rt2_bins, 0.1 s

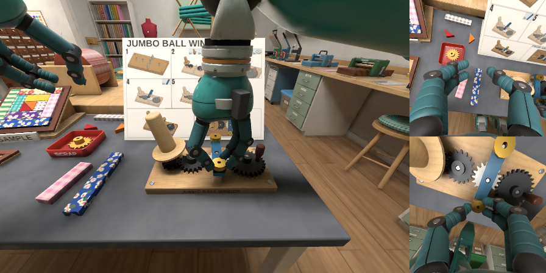R 400 -26 74, 0 0 -100, 41 -91 0, 17, tips 0 -19 145, 12 16 146, -12 15 146. L 462 245 201, 58 1 -81, 11 -99 7, 31, tips 0 25 146, 12 -24 147, -12 -23 146. Base. Head 0 32. Camera 198 0 251, 85 0 -53, 0 -100 0

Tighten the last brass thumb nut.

0 128 128 128 128 128 119 214 128 127 128 128 129 128 128 129 128 128 128 128 128 128 128 191 128 128 128 128 128 128 128 128 128 128 128 128 128 128
